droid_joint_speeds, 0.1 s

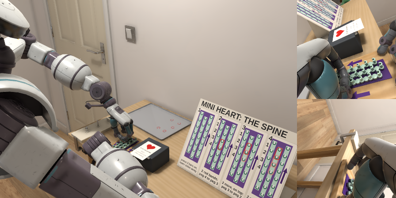R joints 64 34 -84 131 15 -50 -17, 445 149 32, 63 21 -75, -24 97 6, 43, tips 13 15 151, 21 103 153, 9 54 93. L joints 112 66 -120 119 91 -24 -19, 553 193 42, -3 -8 -100, -45 89 -6, 0, tips 24 -49 133, 28 -63 135, 9 -54 84. Torso joints 476. Camera 20 -893 832, 48 76 -44, 83 -55 -5

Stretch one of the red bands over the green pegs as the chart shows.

[0.00, 0.00, 0.00, 0.00, 0.00, 0.00, 0.00, 0.61, 0.000, 0.000, 0.000, 0.000, 0.000, 0.000, 0.000, 0.000, 0.000, 0.00, -0.03, -0.01, 0.07, -0.21, 0.01, 0.24, 1.00, 0.000, 0.000, 0.000, 0.000, 0.000, 0.000, 0.000, -0.001, -0.016, 0.000]
